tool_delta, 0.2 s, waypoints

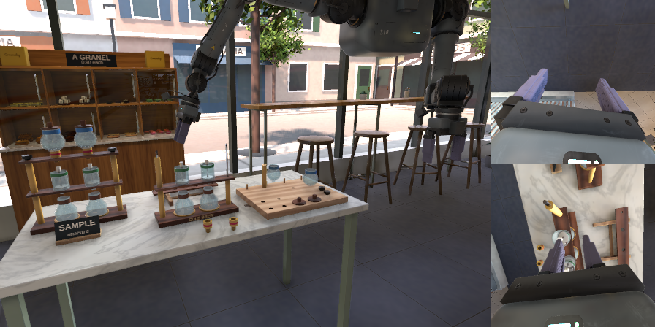R -243 171 1037, -32 94 -15, -43 -1 90, 36. L 601 214 865, 0 100 0, 98 0 21, 94. Base. Camera 1181, 0 25 97, 100 2 0

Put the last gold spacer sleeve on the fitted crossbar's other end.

R451521496500495500500 L500500500 B500500500
